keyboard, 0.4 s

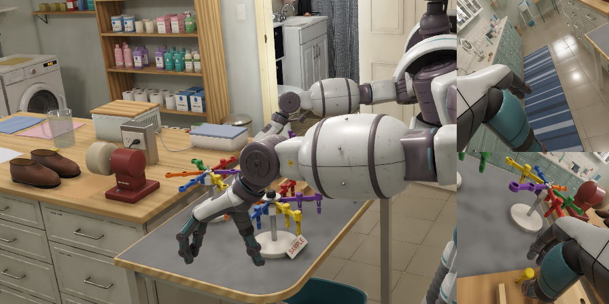R 67 848 2090, 0 100 0, -92 0 -38, 40, tips 21 28 153, 33 88 155, 9 88 155. L -67 617 1066, 0 100 0, 94 0 -33, 119, tips 21 14 152, 30 -130 154, 6 -130 154. Base. Camera 952, -3 35 94, 100 9 0

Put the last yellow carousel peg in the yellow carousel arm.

R> a1 f17 q1 x15 thumb 0 8 0 index 0 -8 0 middle 0 -7 0
